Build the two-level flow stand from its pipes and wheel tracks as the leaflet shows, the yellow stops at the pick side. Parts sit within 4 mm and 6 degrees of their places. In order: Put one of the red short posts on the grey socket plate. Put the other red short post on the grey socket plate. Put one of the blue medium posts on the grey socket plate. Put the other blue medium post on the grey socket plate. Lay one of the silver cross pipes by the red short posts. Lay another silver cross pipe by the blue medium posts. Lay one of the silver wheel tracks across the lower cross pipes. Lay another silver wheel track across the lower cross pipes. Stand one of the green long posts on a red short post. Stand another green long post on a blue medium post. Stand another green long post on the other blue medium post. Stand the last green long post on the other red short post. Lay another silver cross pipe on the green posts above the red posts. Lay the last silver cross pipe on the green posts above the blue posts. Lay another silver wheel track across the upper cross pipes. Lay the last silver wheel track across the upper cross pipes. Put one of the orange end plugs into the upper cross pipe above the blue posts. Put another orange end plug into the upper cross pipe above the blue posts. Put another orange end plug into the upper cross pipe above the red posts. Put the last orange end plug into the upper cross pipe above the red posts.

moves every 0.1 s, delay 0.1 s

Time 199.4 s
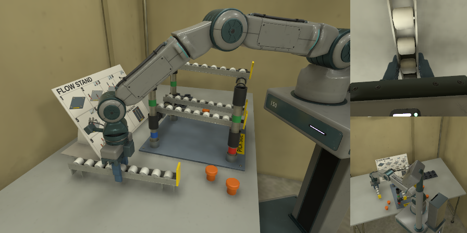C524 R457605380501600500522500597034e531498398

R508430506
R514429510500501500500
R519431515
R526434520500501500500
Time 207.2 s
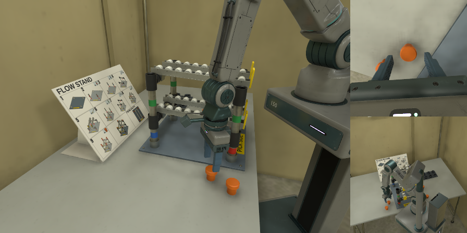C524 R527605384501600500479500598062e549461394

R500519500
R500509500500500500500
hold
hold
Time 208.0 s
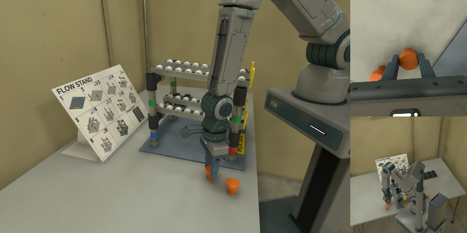C524 R527610384501600500479500598037e547465393

R500500500500500500490
R500500500500500500490
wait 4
R500493500
R500485500
R500471500
R500459501
R498445502
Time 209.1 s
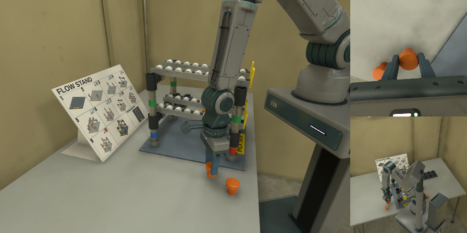C524 R527602384501600500479500598037e552457395

R496437505
R491434508
R488436512
R482438517
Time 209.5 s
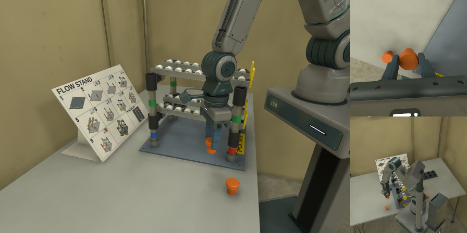C524 R525577386500600500479500598037e568441405

R477441521
R472445526
R468450529
R463455533
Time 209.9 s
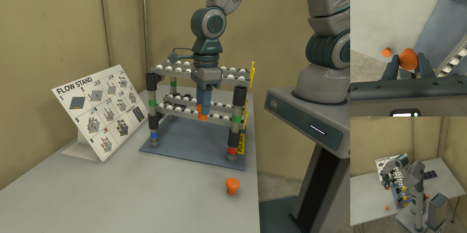C524 R516554395501600500479500598037e577434413

R460460536
R457465539
R456469540
R455472541500500501500
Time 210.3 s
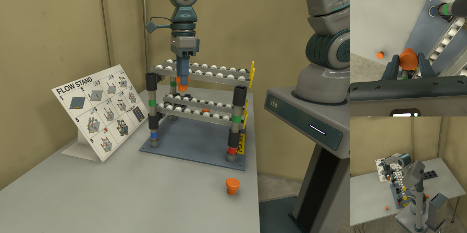C524 R500538409501600500479500598037e574435419

R456474541
R460478537
R465484531
R476493522
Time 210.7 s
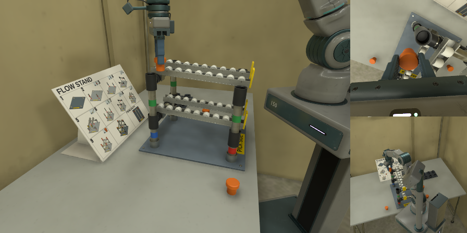C524 R483529425500600499479501598037e565441424

R486501514
R494503506
hold
hold
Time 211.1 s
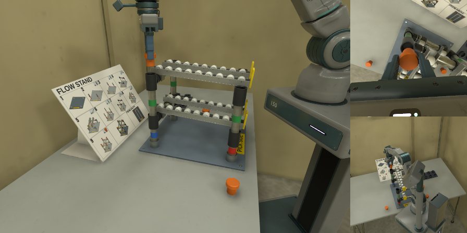C524 R477528430500600499479501598037e562444426

hold
hold
R501506499
R501513498
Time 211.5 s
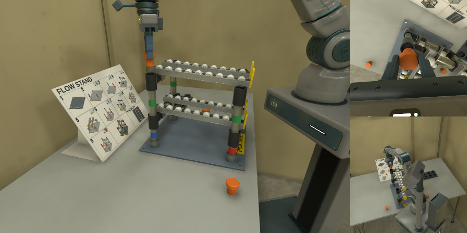C524 R477529430500600500479500598037e562444425

R501519498500500499500
R500520499
R500521500
R500520500
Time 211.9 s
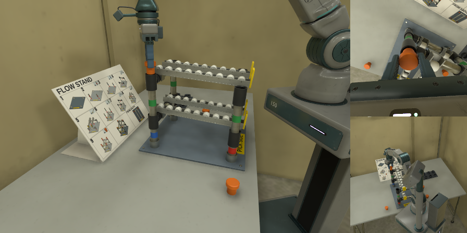C524 R478537429501600500479501598037e559446425

R500517500
R500513500
hold
R501505500
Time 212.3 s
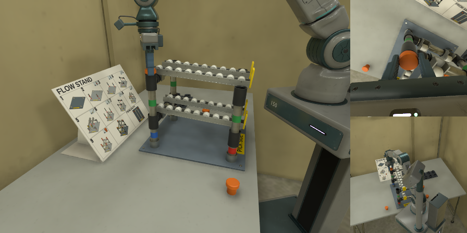C524 R478541429500600500479500598037e558447425

hold
hold
R500505501500500500524
hold
hold
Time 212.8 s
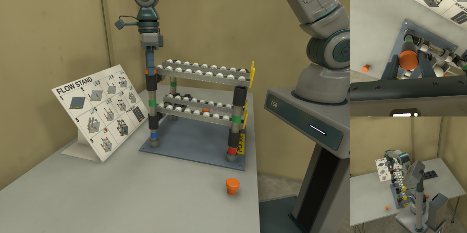C524 R478542430500600500479500598062e558447425

hold
R501495499
R500489500
R501480502500501500500
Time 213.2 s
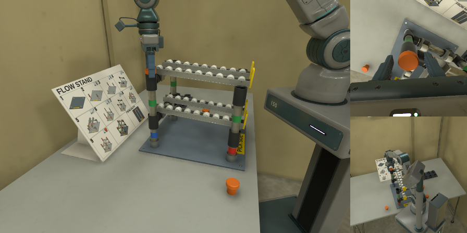C524 R478541429500600500479500598061e558446425

R505471506500502500500
R514469516500505500500
R526474530500509500500
R536484544500513500500
